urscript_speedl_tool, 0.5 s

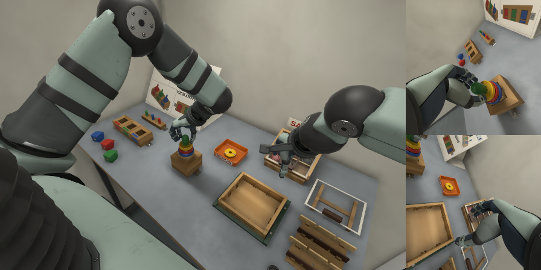R 203 379 349, 0 100 -1, 17 1 99, 64, tips 13 1 105, 20 77 105, 5 77 105, -8 34 55. L -59 434 512, -1 100 -1, 86 0 -51, 35, tips 12 -16 104, 18 -63 106, 3 -63 105, -10 -64 102. Base. Camera 577, 0 63 77, 100 0 0

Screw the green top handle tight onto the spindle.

speedl(in_tool([0.000, 0.001, 0.000, 0.00, 0.00, 0.00]), a=5) # right
rq_move(52) # right
set_thumb([0.000, 0.000, 0.000]) # right
set_index([0.000, 0.000, 0.000]) # right
set_middle([0.000, 0.000, 0.000]) # right
set_ring([0.000, 0.000, 0.000]) # right
speedl(in_tool([0.001, 0.004, -0.001, 0.00, -0.01, -2.09]), a=5) # left
rq_move(144) # left
set_thumb([0.000, 0.000, 0.000]) # left
set_index([0.000, 0.000, 0.000]) # left
set_middle([0.000, 0.000, 0.000]) # left
set_ring([0.000, 0.000, 0.000]) # left
set_base([0.000, 0.000, 0.000])
